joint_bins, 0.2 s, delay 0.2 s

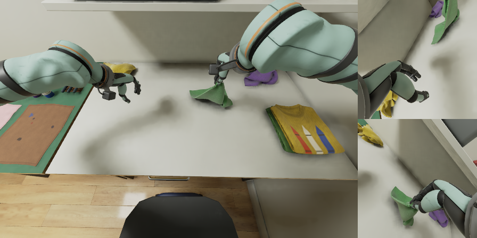R joints 95 63 -53 126 100 -115 116, 522 -122 967, 8 1 -100, 100 4 8, 0, tips 11 36 104, 18 37 104, 3 42 104. L joints 82 77 -56 123 92 -74 63, 529 172 892, 0 0 -100, -88 48 0, 37, tips 12 -15 104, 18 -64 105, 4 -64 105. Torso joints 132. Base. Head 0 41. Camera 221 1 1221, 53 0 -85, 0 -100 0

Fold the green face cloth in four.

141 131 134 125 141 128 120 0 128 128 128 128 128 128 128 128 128 128 128 128 128 128 128 128 115 128 128 128 128 128 128 128 128 128 128 128 128 128 128 128
